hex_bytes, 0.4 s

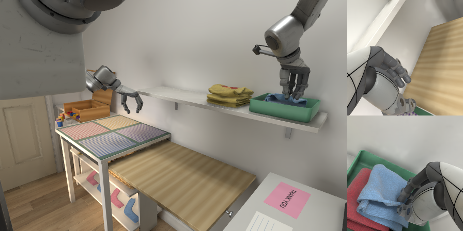R 414 126 701, 8 99 7, 86 -11 50, 0, tips 18 45 133, 25 62 135, 6 59 134, -11 56 131. L -212 287 1033, 12 98 13, -99 13 -10, 31, tips 15 -27 135, 25 -74 135, 7 -74 135, -11 -75 132. Base. Camera 1299, 1 29 96, 100 -2 0

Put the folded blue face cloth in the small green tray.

7A581F7FE82C80B7B2FFF800800800800800800800800800800800800800800800800800800B35800800800800800800800800800800800800800800800
